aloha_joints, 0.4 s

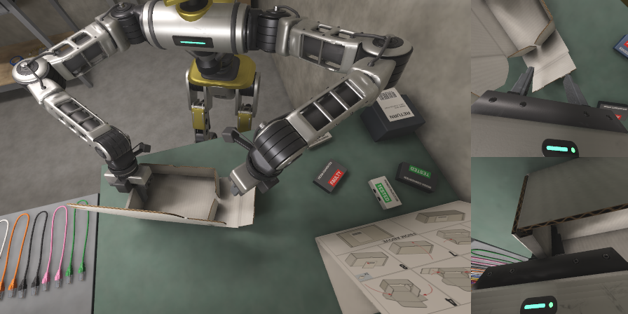R joints 95 33 -101 98 -109 70 -114, 532 -112 22, 40 3 -92, -8 100 0, 9. L joints 113 52 -102 94 -65 83 -91, 471 212 149, 5 -27 -96, -73 65 -23, 59. Torso joints 355. Base. Camera 612 254 641, -38 -15 -91, -19 98 -8
[1.980, 0.908, -1.773, 1.649, -1.142, 1.448, -1.587, 0.54, 1.656, 0.574, -1.767, 1.717, -1.902, 1.224, -1.993, 0.08, 0.355, 0.000, 0.000, 0.000]

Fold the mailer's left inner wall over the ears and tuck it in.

[1.820, 1.062, -1.712, 1.614, -1.129, 1.364, -2.198, 0.54, 1.649, 0.575, -1.776, 1.726, -1.937, 1.210, -1.967, 0.00, 0.355, 0.000, 0.000, 0.000]
